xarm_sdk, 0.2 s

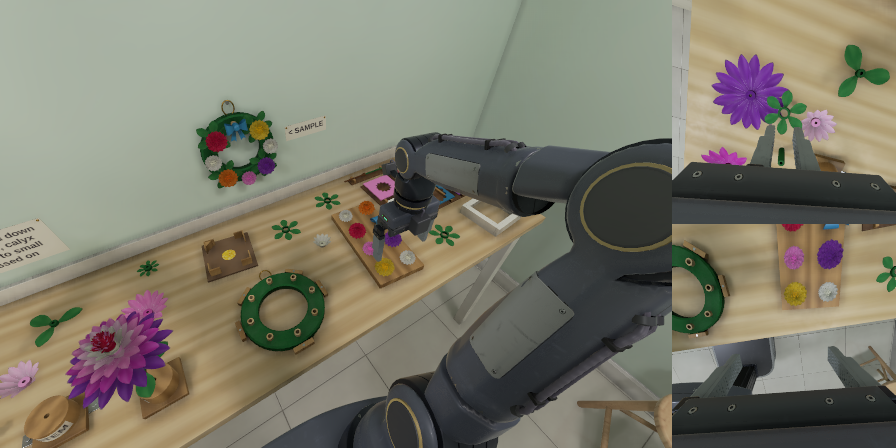R 351 -360 227, 0 0 -100, 0 -100 0, 110. L 563 554 148, 0 0 -100, 26 -96 0, 22. Base. Camera 44 -37 722, 62 -33 -72, -47 -88 0
right.set_servo_cartesian([351.0, -360.1, 227.1, -180.0, 0.1, 0.0])
right.set_gripper_position(850)
left.set_servo_cartesian([562.8, 554.4, 148.4, -179.8, -0.2, 15.3])
left.set_gripper_position(173)
base.move(0.0, 0.0, 0.0)

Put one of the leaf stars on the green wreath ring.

right.set_servo_cartesian([351.3, -360.1, 227.0, -179.9, 0.1, 0.0])
left.set_servo_cartesian([561.7, 555.1, 133.5, -181.5, 0.2, 18.8])
left.set_gripper_position(281)
